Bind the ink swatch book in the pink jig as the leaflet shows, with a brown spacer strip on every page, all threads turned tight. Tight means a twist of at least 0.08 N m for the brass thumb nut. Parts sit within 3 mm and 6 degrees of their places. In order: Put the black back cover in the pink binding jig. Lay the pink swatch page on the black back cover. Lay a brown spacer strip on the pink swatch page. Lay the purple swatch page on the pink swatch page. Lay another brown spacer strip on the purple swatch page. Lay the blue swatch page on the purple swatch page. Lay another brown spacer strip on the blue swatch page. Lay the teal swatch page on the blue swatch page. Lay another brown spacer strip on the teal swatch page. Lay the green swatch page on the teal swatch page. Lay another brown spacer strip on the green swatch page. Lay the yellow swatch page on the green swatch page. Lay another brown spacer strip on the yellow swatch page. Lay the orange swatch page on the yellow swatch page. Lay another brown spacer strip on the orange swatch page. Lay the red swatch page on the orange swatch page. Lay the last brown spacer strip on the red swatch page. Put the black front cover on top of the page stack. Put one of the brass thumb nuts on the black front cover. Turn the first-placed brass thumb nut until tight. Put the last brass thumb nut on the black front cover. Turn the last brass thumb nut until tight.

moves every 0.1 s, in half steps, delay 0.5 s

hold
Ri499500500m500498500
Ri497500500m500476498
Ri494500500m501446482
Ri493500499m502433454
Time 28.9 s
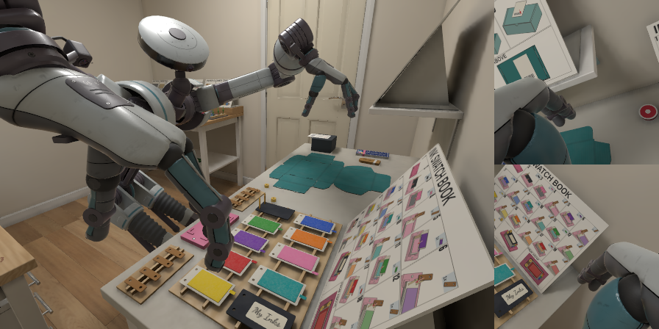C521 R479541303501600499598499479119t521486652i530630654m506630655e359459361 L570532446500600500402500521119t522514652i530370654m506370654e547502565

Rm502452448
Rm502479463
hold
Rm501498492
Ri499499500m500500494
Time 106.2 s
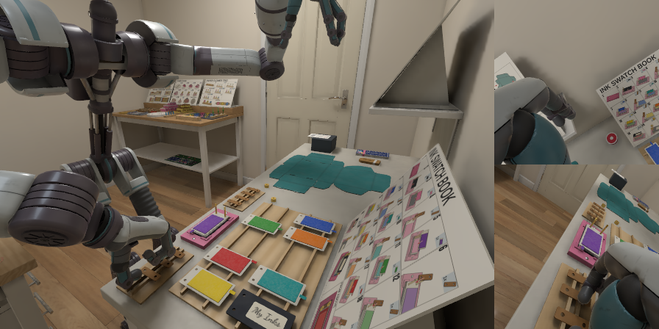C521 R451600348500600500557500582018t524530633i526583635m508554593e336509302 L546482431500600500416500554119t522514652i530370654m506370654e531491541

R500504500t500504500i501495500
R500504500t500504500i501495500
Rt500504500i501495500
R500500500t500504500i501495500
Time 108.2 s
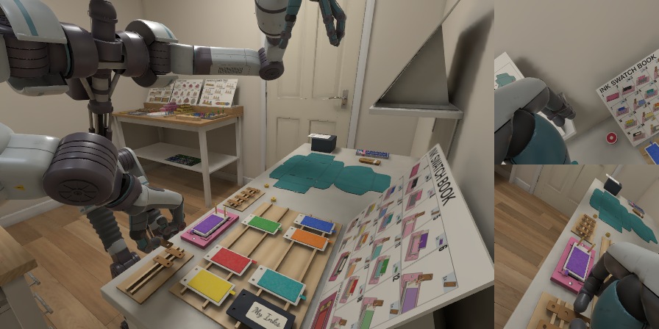C521 R459588360500600500558500581002t524539634i527569636m509554582e344509301 L546482431500600500416500554119t522514652i530370654m506370654e531491541

R556500575
R548500564
R538504555
R526508540500502498500
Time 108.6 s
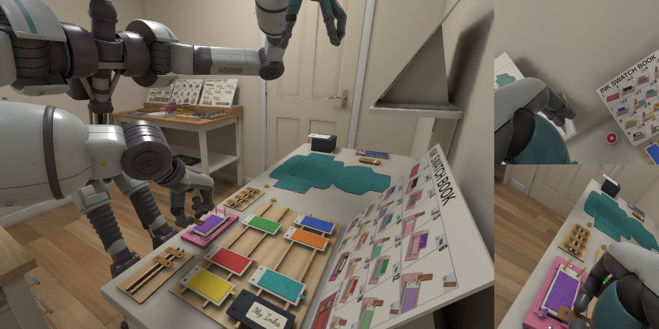C521 R473587378499600500559500581003t524539634i527569636m509555579e364515301 L546481431500600500416500554119t522514652i530370654m506370654e531491541

R519510526
R510508515
R505504506
hold
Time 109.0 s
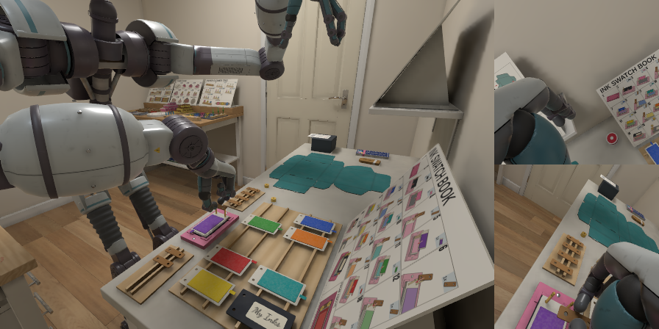C521 R485588395499600500560501580003t524539634i527569636m509556579e383520305 L547482431500600500416500554119t522514652i530370654m506370654e531491541

hold
hold
R482504506498502502500
R467506509496504502500e489496495
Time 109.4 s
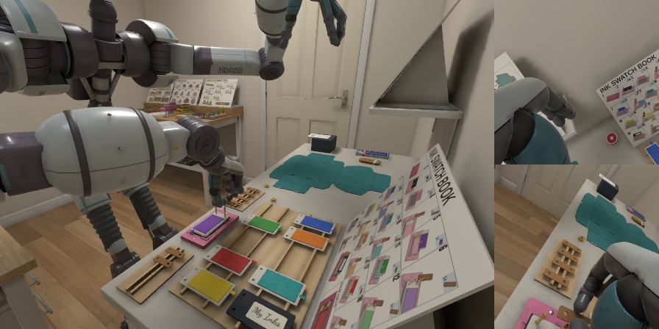C521 R490589401500600499561500579003t524539634i527569636m509556579e389524308 L546482431500600500416500554119t522514652i530370654m506370654e531491541

R469508507496502502500
R482506504496502502500
R494506503
R498508502500500500500
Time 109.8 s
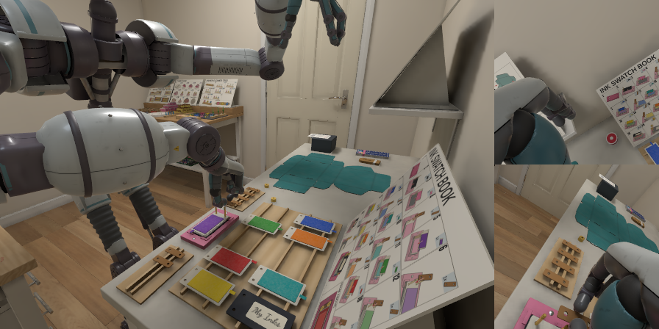C521 R490589401500600499561500579003t524539634i527569636m509556579e389524308 L546481431500600500416500554119t522514652i530370654m506370654e531491541

R500508500
R500508498
hold
hold
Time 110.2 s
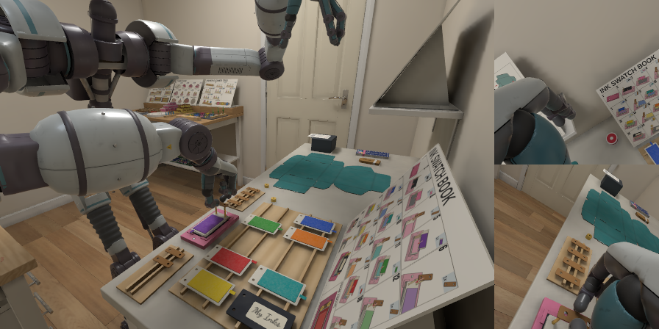C521 R484591403498600497562504578003t524539634i527569636m509556579e388524307 L546481431500600500416500554119t522514652i530370654m506370654e531491541

hold
hold
R500502500
R502502500
